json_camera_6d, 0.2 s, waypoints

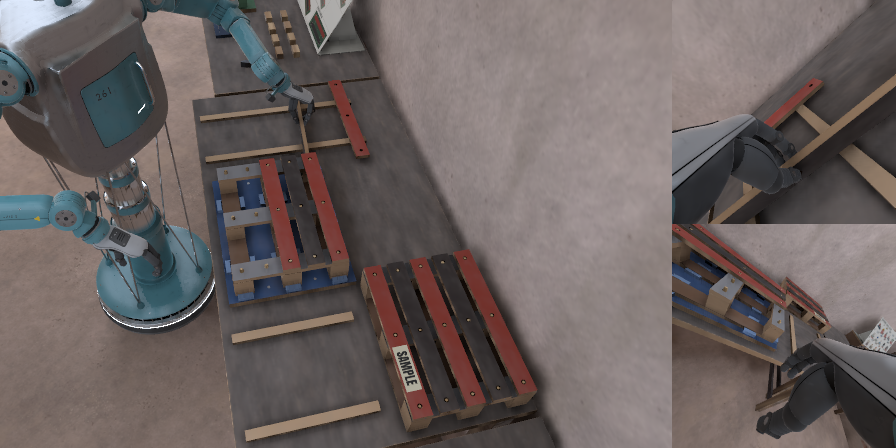R -471 98 1300, -4 62 78, 98 17 -8, 70, tips 15 4 125, 21 89 126, 4 89 125. L -113 -347 1792, -3 67 74, -98 14 -17, 6, tips 17 -33 125, 28 -53 125, 5 -55 124. Base. Camera 1245, 5 -62 -78
{"right": {"position": [-0.471, 0.098, 1.300], "rotation": [0.185, -0.766, 0.616, 0.982, 0.172, -0.080], "gripper": 0.070, "thumb": [0.015, 0.004, 0.125], "index": [0.021, 0.089, 0.126], "middle": [0.004, 0.089, 0.125]}, "left": {"position": [-0.113, -0.347, 1.792], "rotation": [0.214, 0.732, -0.647, -0.976, 0.138, -0.167], "gripper": 0.006, "thumb": [0.017, -0.033, 0.125], "index": [0.028, -0.053, 0.125], "middle": [0.005, -0.055, 0.124]}, "base": [0.000, 0.000, 0.000]}

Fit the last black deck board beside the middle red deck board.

{"right": {"position": [-0.470, 0.098, 1.300], "rotation": [0.186, -0.765, 0.616, 0.981, 0.177, -0.076], "gripper": 0.070, "thumb": [0.015, 0.004, 0.125], "index": [0.021, 0.089, 0.126], "middle": [0.004, 0.089, 0.125]}, "left": {"position": [-0.117, -0.357, 1.793], "rotation": [0.210, 0.736, -0.643, -0.977, 0.139, -0.160], "gripper": 0.000, "thumb": [0.018, -0.062, 0.113], "index": [0.019, -0.037, 0.117], "middle": [0.005, -0.048, 0.121]}, "base": [0.001, -0.001, 0.001]}
